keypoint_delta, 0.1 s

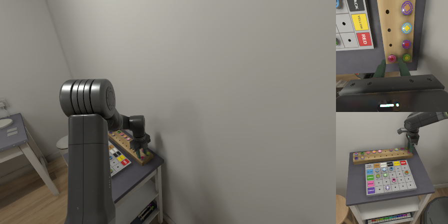R -155 616 588, 0 100 0, 66 0 75, 35. Camera 685, 0 49 87, 100 0 0

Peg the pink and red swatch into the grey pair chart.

R500512499
